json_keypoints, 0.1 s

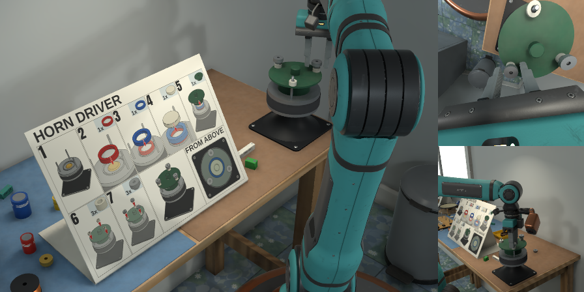R 353 -238 179, -1 0 -100, 75 66 -1, 34. Base. Camera -501 712 818, 65 -50 -58, -61 -79 0
{"arm": {"points": [353.9, -238.0, 299.0, 332.7, -255.7, 179.2, 372.9, -220.1, 178.8]}, "base": [0.0, 0.0, 0.000]}

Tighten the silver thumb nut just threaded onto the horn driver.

{"arm": {"points": [353.6, -238.1, 299.0, 347.6, -264.0, 179.0, 358.2, -211.4, 179.1]}, "base": [0.1, 0.2, 0.000]}
